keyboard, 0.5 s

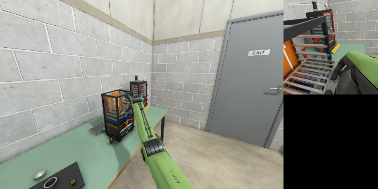R -103 328 715, -56 76 32, 48 -1 88, 14, tips 18 26 107, 18 66 108, 6 44 63, -10 37 59. Base. Head -32 15. Camera 1303, 0 26 97, 100 0 0

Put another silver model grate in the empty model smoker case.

> a29 f1 w17 i3 j5 x14
